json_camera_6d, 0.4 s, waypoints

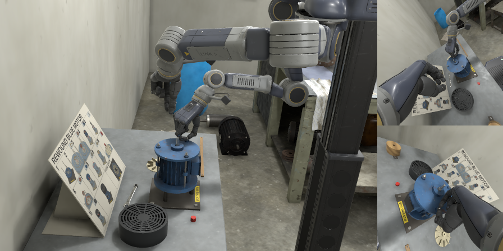R -10 52 1539, -9 91 40, -78 18 -60, 0, tips 17 35 106, 19 55 108, 7 45 63, -10 43 56, -22 42 51. L -50 -50 1210, -5 90 43, 14 43 -89, 3, tips 15 -38 125, 23 -55 125, 6 -56 125, -10 -40 66, -21 -39 59. Base. Camera 898, 5 -90 -43
{"right": {"position": [-0.010, 0.052, 1.539], "rotation": [0.617, 0.369, -0.696, -0.782, 0.182, -0.597], "gripper": 0.000, "thumb": [0.017, 0.035, 0.106], "index": [0.019, 0.055, 0.108], "middle": [0.007, 0.045, 0.063], "ring": [-0.010, 0.043, 0.056], "little": [-0.022, 0.042, 0.051]}, "left": {"position": [-0.050, -0.050, 1.210], "rotation": [0.989, -0.013, 0.151, 0.141, 0.429, -0.892], "gripper": 0.003, "thumb": [0.015, -0.038, 0.125], "index": [0.023, -0.055, 0.125], "middle": [0.006, -0.056, 0.125], "ring": [-0.010, -0.040, 0.066], "little": [-0.021, -0.039, 0.059]}, "base": [0.000, 0.000, 0.000]}

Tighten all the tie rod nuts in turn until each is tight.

{"right": {"position": [-0.010, 0.053, 1.538], "rotation": [0.617, 0.368, -0.695, -0.781, 0.182, -0.597], "gripper": 0.000, "thumb": [0.019, 0.042, 0.102], "index": [0.020, 0.047, 0.103], "middle": [0.007, 0.045, 0.063], "ring": [-0.010, 0.043, 0.056], "little": [-0.022, 0.042, 0.051]}, "left": {"position": [-0.049, -0.049, 1.210], "rotation": [0.989, -0.013, 0.151, 0.141, 0.430, -0.892], "gripper": 0.003, "thumb": [0.015, -0.038, 0.125], "index": [0.023, -0.055, 0.125], "middle": [0.006, -0.057, 0.125], "ring": [-0.010, -0.040, 0.066], "little": [-0.021, -0.039, 0.059]}, "base": [0.000, 0.000, 0.000]}
